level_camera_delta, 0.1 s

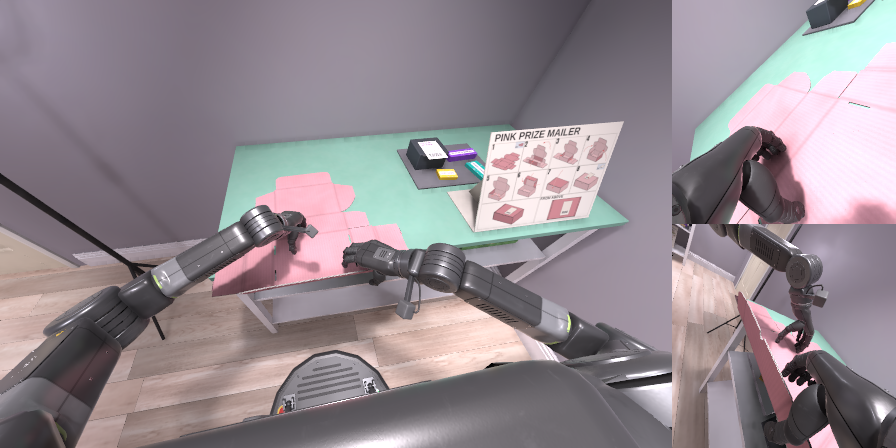R 64 538 263, -21 97 14, -81 -25 53, 66, tips 14 6 124, 21 88 125, 4 88 125, -12 89 122, -28 90 109. L -114 573 394, 5 100 0, -17 1 -99, 76, tips 14 -2 124, 21 -91 126, 4 -95 124, -12 -93 122, -28 -94 108. Base. Head -10 50. Camera 1390, 0 79 62, 100 0 0

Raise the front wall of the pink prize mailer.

R531507516499500499501t500499500i500501500m500500500r500501500l500500500 L498515495499500500496t501498500i500500500m500504501r500500500l500500500 B500500500
